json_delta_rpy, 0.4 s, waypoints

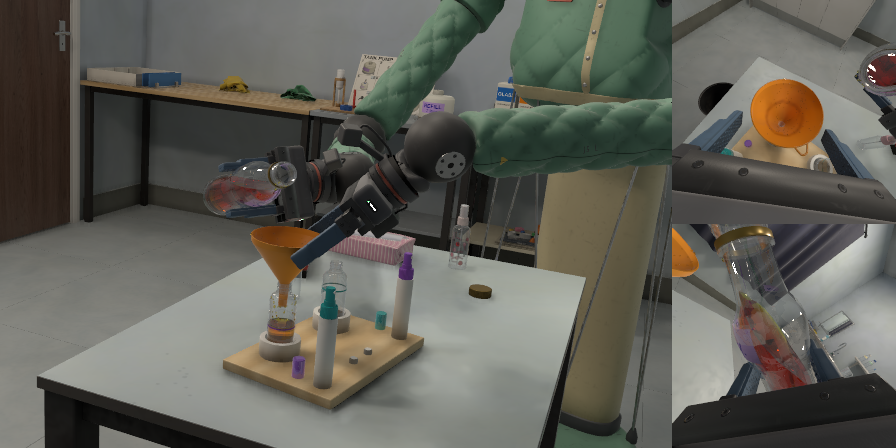R 1001 -93 203, 96 -28 -6, -6 -39 92, 58. L 1031 102 174, 43 -59 -69, -80 -59 1, 110. Base. Camera 1727 756 449, -73 -64 -25, -67 73 9

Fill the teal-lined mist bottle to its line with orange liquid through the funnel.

{"right": {"position": {"x": -57.7, "y": -36.1, "z": 18.0}, "rotation": {"roll": 1.3, "pitch": -0.5, "yaw": -0.4}, "grip": 0.49}, "left": {"position": {"x": 18.0, "y": -25.0, "z": 0.2}, "rotation": {"roll": 0.1, "pitch": -0.2, "yaw": 0.1}}}
